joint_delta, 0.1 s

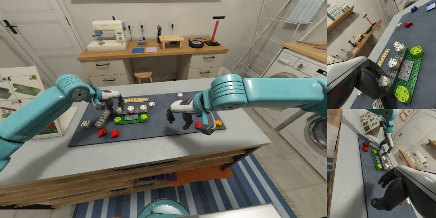R joints 96 51 -88 135 62 -64 46, 410 -99 960, 0 0 -100, 71 70 0, 43, tips 15 18 124, 23 76 126, 6 75 125. L joints 65 43 -53 104 55 -72 21, 562 174 916, 0 0 -100, -87 49 0, 24, tips 15 -27 124, 23 -65 125, 5 -65 125. Torso joints 263. Base. Head -7 47. Camera 164 -9 1318, 68 -8 -73, -12 -99 0

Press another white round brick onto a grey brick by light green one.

R500500500499501500499499t500500500m500500500 L493500498497495507499485t502475492i498513496m500510496 B500500500 E501500
